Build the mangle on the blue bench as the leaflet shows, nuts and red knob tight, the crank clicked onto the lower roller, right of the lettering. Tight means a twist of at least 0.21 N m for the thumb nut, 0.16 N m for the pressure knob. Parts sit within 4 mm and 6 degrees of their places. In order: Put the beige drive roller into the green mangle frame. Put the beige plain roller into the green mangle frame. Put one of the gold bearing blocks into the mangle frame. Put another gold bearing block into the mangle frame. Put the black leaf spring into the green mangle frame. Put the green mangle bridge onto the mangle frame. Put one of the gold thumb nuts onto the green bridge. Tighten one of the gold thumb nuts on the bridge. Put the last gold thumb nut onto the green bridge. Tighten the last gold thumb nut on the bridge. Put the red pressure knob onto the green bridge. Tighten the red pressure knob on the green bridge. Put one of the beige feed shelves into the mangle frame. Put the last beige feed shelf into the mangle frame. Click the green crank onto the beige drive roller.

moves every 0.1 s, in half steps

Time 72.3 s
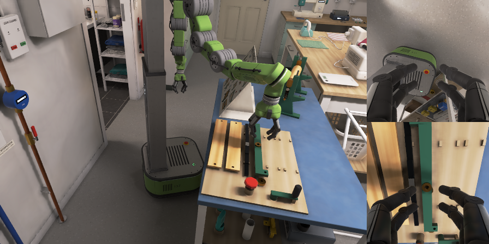C534 R585647458500600500598500479039t518472647i518528646m482528647r482472647e547595524 L499738721499598479591510540040t518528647i518473647m482473647r482527647e496632672

R495544507
R498552506
R498552503
R498544503
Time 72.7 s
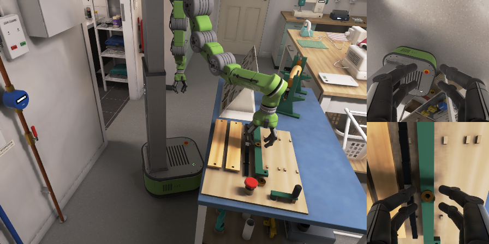C534 R584658459500600501598500479039t518472647i518528646m482528647r482472647e546600526 L499738721499598479591510540040t518528647i518473647m482473647r482527647e496632672

R499530502
R499518502
R498508503
hold
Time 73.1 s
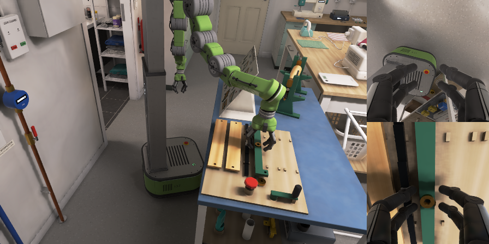C534 R584662459500600500598500480039t518472647i518528646m482528647r482472647e546602526 L499738721499598479591510540040t518528647i518473647m482473647r482527647e496632672

hold
hold
Rt500502500i500499500m500499500r500501500
Rt500506500i500495500m500495500r500505500
hold
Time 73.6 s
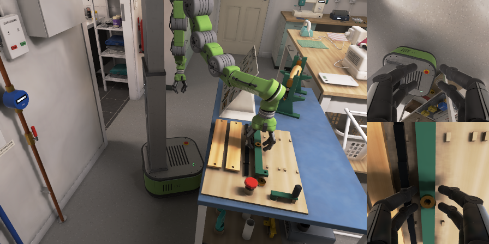C534 R584662459500600500598500479034t518476647i518526646m482526647r482474647e546602526 L499738721499598479591510540040t518528647i518473647m482473647r482527647e496632672

Rt500506500i500495500m500495500r500505500
Rt500506500i500495500m500495500r500505500
Rt500506499i500495500m500495500r500505500
Rt500501499i500495500m500495500r500505500
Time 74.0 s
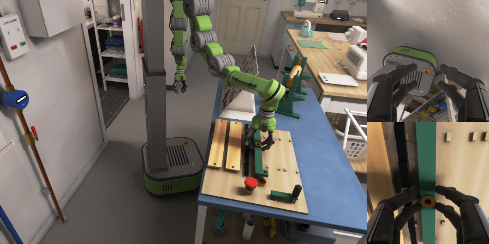C534 R584662459500600500598500480025t518480647i518521647m482521647r482479647e546602526 L499738721499598479591510540040t518528647i518473647m482473647r482527647e496632672

Ri500501500m500498500r500505500
R500498500t500514495i500484494m500484494r500516494
Rt500530486i500463480m500463480r500537480
Rt500541475i500449462m500449462r500552461
Rt500541473i500448460m500448460r500552459
Rr500551460
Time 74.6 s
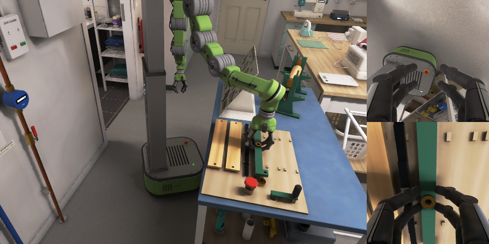C534 R584663459500600501598500480020t518482646i518519646m482519646r482482646e546602526 L499738721499598479591510540040t518528647i518473647m482473647r482527647e496632672

Rr500550461
Rt500539474
hold
R502492504
R508488506
R517486510
R526484511
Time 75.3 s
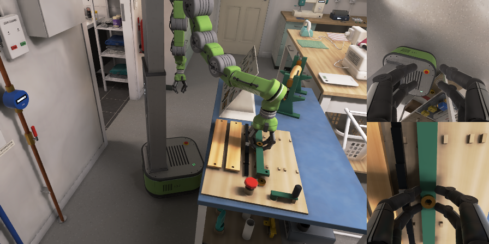C534 R586662460500600501598500479020t519483646i518519646m482519646r482482646e547602526 L499737721499598480591510540040t518528647i518473647m482473647r482527647e496632672

R535486517
R541490519
R540494516
R537500509
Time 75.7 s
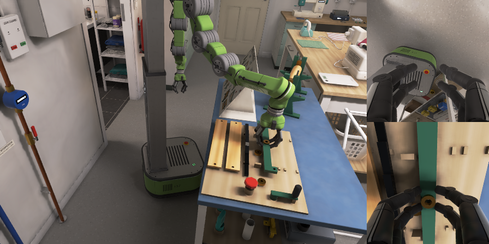C534 R594662463500600500598500480020t519483646i518519646m482519646r482482646e551601527 L499737721499598479591510540040t518528647i518473647m482473647r482527647e496632672

R531506505
R523512502
R512512501
R506512502
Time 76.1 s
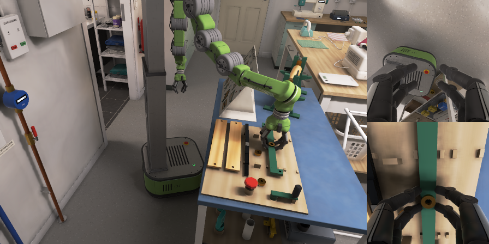C534 R600666463500600501598501479020t519483646i518519646m482519646r482482646e555599525 L499737721499598480591510540040t518528647i518473647m482473647r482527647e496632672

R500506503
R499506502t500536478i500451465m500452465r500547466
Rt500518493i500474489m500474489r500525489
Rt500499500i500500501m500500501r500500501
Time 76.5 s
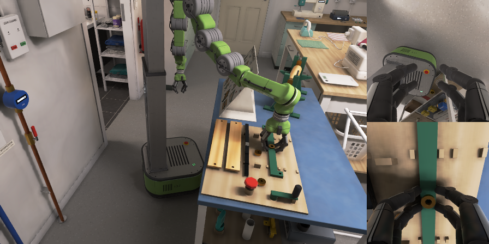C534 R601668463500600500598500479021t519482646i518519646m482519646r482482646e555599525 L499738721499598479591510540040t518528647i518473647m482473647r482527647e496631672

R496498502i500501500m500501500r500499500
R496498502499500502500t500499500i500501500m500501500r500499500
Rt500499499i500501499m500501499r500499499
Rt500497499i500502499m500502499r500497499
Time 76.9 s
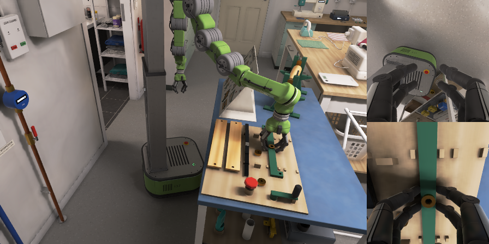C534 R601668463499600499598501479026t519480646i518522647m482522647r482479647e555599525 L499738721499598479591510540040t518528647i518473647m482473647r482527647e496631672

Rt500493500i500506500m500505500r500493500
Ri500507500m500506500
Rt500496501i500504501m500504501r500496501
Ri500503500m500502500
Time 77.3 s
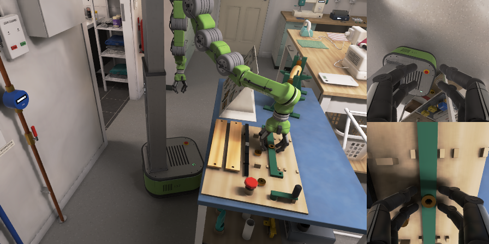C534 R601668463499600500598501479038t519473646i518528646m482527646r482473647e555599525 L499738721499598479591510540040t518528647i518473647m482473647r482527647e496632672

hold
Ri500501500
Ri500500501
Ri500499500
hold
R498488503i500499500
R496472502
R490460500
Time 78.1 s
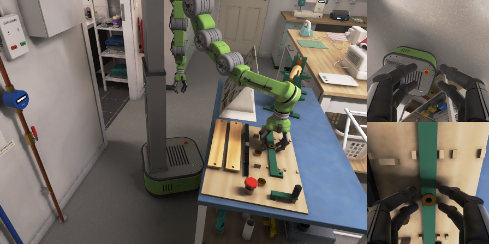C534 R601665463499600500598501479038t519473647i518527646m482527646r482473647e555599526 L499738721499598479591510540040t518528647i518473647m482473647r482527647e496632672

R482456502t500501500r500502500
R469458503502500501500t500505500i500495500m500496500r500506500
R459464503502500504500
R451470500501500506500t500505500i500495500m500496500r500505500
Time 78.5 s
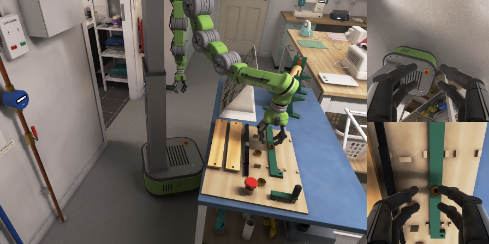C534 R595657463499600500598501480031t519477647i518524647m482525646r482477647e552599527 L499738721499598479591510540040t518528647i518473647m482473647r482527647e496632672

R446474501501500506500t500503500i500496500m500496500
R446478501502500504500t500504499i500494499m500494499r500507498
R444478502502500504500t500501500i500499500m500500501r500501500
R450480501501500506500i500499500m500499500r500499500
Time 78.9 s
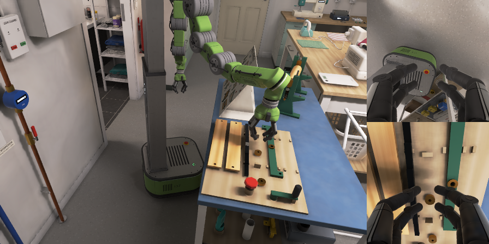C534 R584652463496600500598504480022t519481646i518519646m482520646r482483646e547600529 L499738721499598479591510540040t518528647i518473647m482473647r482527647e496632672

R456482500501502506500r500497501
R466486500m500499500
R474490502
R487494501502500501500
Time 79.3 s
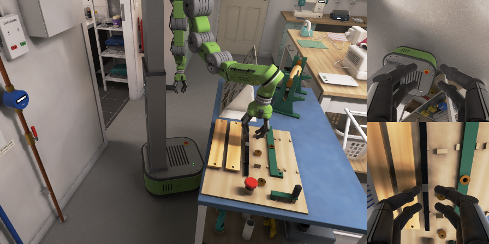C534 R577649463494600501598506479023t519480646i518520646m482521646r482480647e544600529 L499738721499598479591510540040t518528647i518473647m482473647r482527647e496632672

hold
hold
hold
R498514503
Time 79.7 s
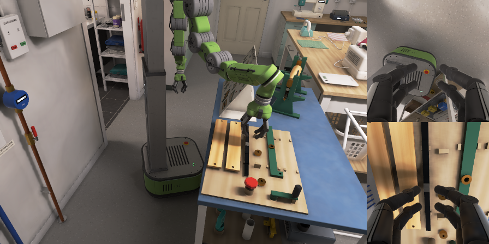C534 R576650463493600501598507479023t519480646i518520646m482520647r482480647e544599529 L499738721499598479591510540040t518528647i518473647m482473647r482527647e496632672

R498534503
R496548502499498502500e497514505
R494552501
R495550504500500500500
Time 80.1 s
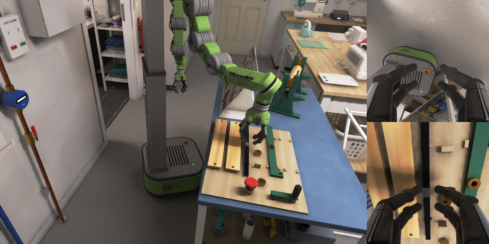C534 R576659463492600501598508480023t519480646i518520646m482520647r482480647e543602530 L499738721499598479591510540040t518528647i518473647m482473647r482527647e496631672

R495542504
R497524500
R497514500
hold
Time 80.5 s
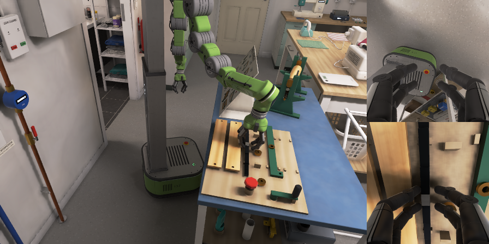C534 R575665463492600502598508479023t519480646i518520646m482520647r482480647e543604530 L499738721499598479591510540040t518528647i518473647m482473647r482527647e496631672

hold
R498498503
hold
Rt500502500i500498500m500497500r500503500
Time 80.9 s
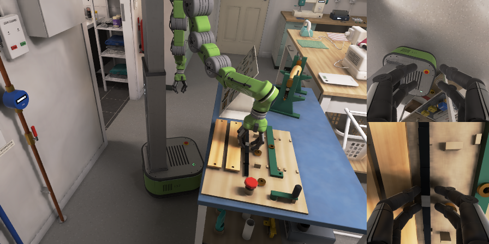C534 R575665464492600502598508479023t519480646i518520646m482520647r482480647e543605530 L499738721499598479591510540040t518528647i518473647m482473647r482527647e496631672

Rt500505500i500496500m500495500r500505500
Ri500496500r500506500
Rt499500500i500496500m500495500r500501500
Rt500498500i500496500m500495500
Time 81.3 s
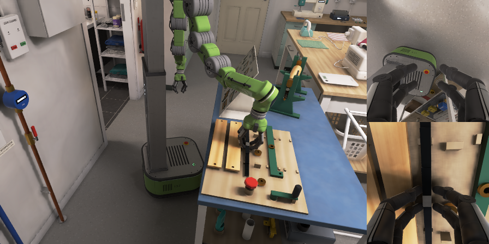C534 R575666464492600502598508479016t518484647i518516646m482516647r482484647e543605530 L499738721499598479591510540040t518528647i518473647m482473647r482527647e496631672

Ri500496500m500495500
Ri500496500m500495500
Ri500495500m500500499
Rt500501500i500499500m500498499r500502499
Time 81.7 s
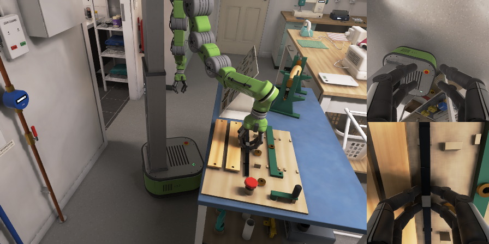C534 R575665464492600502598508479015t519481647i518512647m482513647r482482647e543605530 L499738721499598479591510540040t518528647i518473647m482473647r482527647e496631672

Rt500516493i500479489m500477488r500524489
Rt500531483i500460472m500459472r500543473
Rt500539474i500451456m500450456r500552457
Rt500537475i500452458
